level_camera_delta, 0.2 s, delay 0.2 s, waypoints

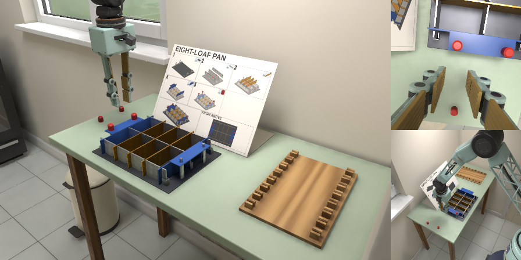R -259 416 1016, 1 100 0, -63 1 -78, 38. Base. Camera 542, 0 47 88, 100 1 0

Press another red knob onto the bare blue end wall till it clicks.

R421521552500500500500
